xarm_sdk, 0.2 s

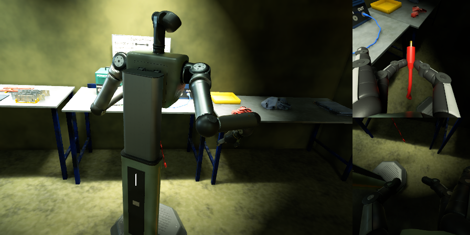R 139 -406 989, 45 49 -75, 74 -67 1, 43, tips 0 -31 144, 23 101 131, 0 30 146, -23 100 131. L 469 141 1063, 72 -51 -47, -58 -82 0, 10, tips 0 13 144, 23 -88 140, 0 -14 146, -23 -84 143. Base. Camera -1075 -566 1669, 85 33 -41, 39 -92 7
right.set_servo_cartesian([139.4, -406.1, 989.5, 179.5, -41.6, 48.1])
right.set_gripper_position(289)
right.move_thumb(0.0, -31.0, 144.5)
right.move_index(23.0, 101.0, 130.7)
right.move_middle(0.0, 29.6, 146.1)
right.move_ring(-23.0, 100.2, 131.3)
left.set_servo_cartesian([468.8, 140.6, 1063.0, -179.6, -61.6, -35.6])
left.set_gripper_position(68)
left.move_thumb(0.0, 13.3, 143.9)
left.move_index(23.0, -88.4, 140.4)
left.move_middle(0.0, -14.5, 146.4)
left.move_ring(-23.0, -84.2, 143.0)
base.move(0.0, 0.0, 0.0)

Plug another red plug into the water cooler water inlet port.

right.set_servo_cartesian([139.4, -406.0, 1006.0, 179.4, -41.7, 48.2])
right.set_gripper_position(290)
right.move_thumb(0.0, -31.1, 144.4)
right.move_index(23.0, 103.2, 128.5)
right.move_ring(-23.0, 103.4, 128.2)
left.set_servo_cartesian([468.7, 141.1, 1079.4, -179.6, -61.6, -35.6])
left.set_gripper_position(1)
left.move_thumb(0.0, -12.1, 130.2)
left.move_index(23.0, -87.8, 141.1)
left.move_middle(0.0, 24.5, 121.5)
left.move_ring(-23.0, -88.3, 140.2)
base.move(0.1, 0.0, 0.0)
